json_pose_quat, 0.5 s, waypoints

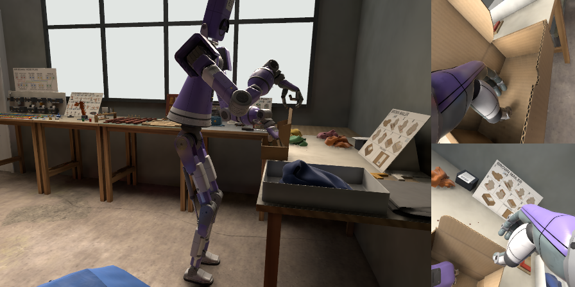R 475 -59 1075, 8 1 -100, 100 4 8, 36, tips 15 21 124, 24 72 125, 6 73 125, -10 40 67. L 409 2 817, 6 3 -100, -70 71 -2, 34, tips 15 -26 123, 23 -77 125, 6 -73 125, -10 -40 59. Base. Camera 415 -1579 1165, -21 96 -20, 98 22 2
{"right": {"position": [0.475, -0.059, 1.075], "rotation": [0.027, 0.691, 0.722, 0.030], "gripper": 0.036, "thumb": [0.015, 0.021, 0.124], "index": [0.024, 0.072, 0.125], "middle": [0.006, 0.073, 0.125], "ring": [-0.010, 0.040, 0.067]}, "left": {"position": [0.409, 0.002, 0.817], "rotation": [0.036, -0.381, 0.924, 0.003], "gripper": 0.034, "thumb": [0.015, -0.026, 0.123], "index": [0.023, -0.077, 0.125], "middle": [0.006, -0.073, 0.125], "ring": [-0.010, -0.040, 0.059]}, "base": [0.000, 0.000, 0.000]}

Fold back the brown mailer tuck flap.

{"right": {"position": [0.478, -0.059, 1.042], "rotation": [0.048, 0.690, 0.721, 0.048], "thumb": [0.015, 0.022, 0.124], "index": [0.024, 0.073, 0.125]}, "left": {"position": [0.405, 0.006, 0.805], "rotation": [0.032, -0.381, 0.924, 0.014], "gripper": 0.041, "thumb": [0.015, -0.019, 0.124], "index": [0.023, -0.074, 0.125], "middle": [0.006, -0.075, 0.125], "ring": [-0.010, -0.041, 0.063]}}
